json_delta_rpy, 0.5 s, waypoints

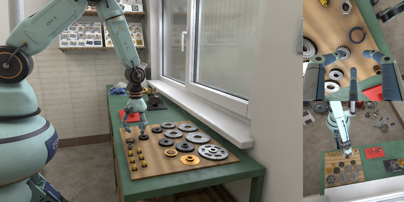R 403 68 51, 1 0 -100, -43 90 0, 55, tips 0 -35 146, 31 17 146, -31 18 146. Base. Camera 257 -753 403, 25 93 -26, 97 -26 -2

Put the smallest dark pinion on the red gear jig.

{"arm": {"position": {"x": 23.9, "y": -21.0, "z": -0.1}, "rotation": {"roll": 0.1, "pitch": 0.1, "yaw": -10.5}, "thumb": {"thumb_x": 0.0, "thumb_y": -0.9, "thumb_z": 0.0}, "index": {"index_x": 0.7, "index_y": 0.7, "index_z": 0.2}, "middle": {"middle_x": -0.3, "middle_y": 0.4, "middle_z": 0.0}}, "base": {"forward": -0.1, "left": 0.2, "turn_left": 0.0}}
